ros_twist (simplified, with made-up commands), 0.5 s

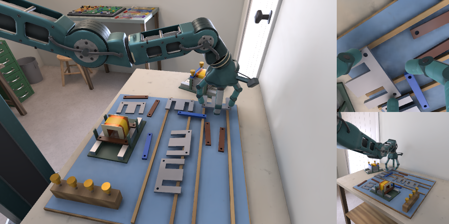R 679 228 61, 1 -2 -100, -84 -55 1, 75, tips 0 -54 153, 24 14 149, -48 28 153. Base. Camera 665 -288 455, -21 74 -64, 97 25 -3

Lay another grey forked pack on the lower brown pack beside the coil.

twist: {linear: {x: 0.001, y: 0.000, z: 0.039}, angular: {x: 0.00, y: 0.00, z: 0.00}}
gripper: {position: 0.060}
thumb: {thumb_x: 0.000, thumb_y: 0.000, thumb_z: 0.000}
index: {index_x: 0.000, index_y: 0.000, index_z: 0.000}
middle: {middle_x: 0.000, middle_y: 0.000, middle_z: 0.000}
cmd_vel: {linear: {x: 0.000, y: 0.000}, angular: {z: 0.000}}
